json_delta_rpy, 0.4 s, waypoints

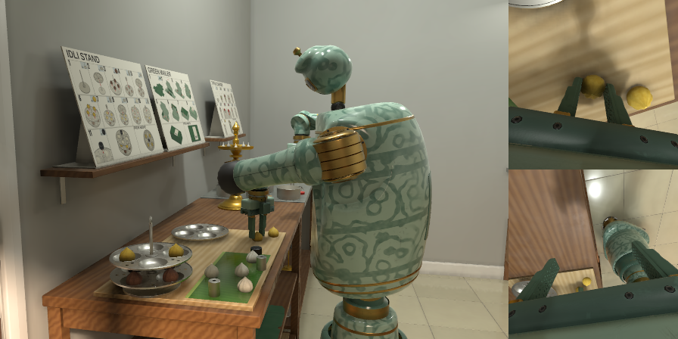R 241 -510 193, 0 17 -99, -100 -7 -2, 110. L 351 -192 35, 3 -2 -100, -59 -81 0, 34. Base. Camera 73 1203 448, 20 -97 -14, -98 -20 1

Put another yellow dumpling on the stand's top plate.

{"right": {"position": {"x": 0.1, "y": -0.1, "z": 0.1}}, "left": {"position": {"x": 1.7, "y": 5.0, "z": 37.2}, "grip": 0.30}}
